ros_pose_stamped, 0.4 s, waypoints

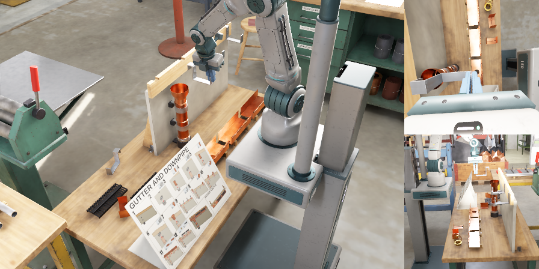R 388 -66 396, 1 -25 -97, -100 -1 -1, 4. Base. Camera -311 1072 1211, 43 -64 -64, -85 -53 -4
pose: {position: {x: 0.3879, y: -0.0663, z: 0.3962}, orientation: {x: 0.703, y: -0.699, z: 0.093, w: 0.088}}
gripper: {position: 0.0035}
base: {forward: 0.0000, left: 0.0000, turn_left: 0.000}

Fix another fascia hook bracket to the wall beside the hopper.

pose: {position: {x: 0.4388, y: -0.1346, z: 0.4286}, orientation: {x: 0.712, y: -0.690, z: 0.093, w: 0.086}}
gripper: {position: 0.0003}
base: {forward: 0.0000, left: 0.0000, turn_left: 0.001}
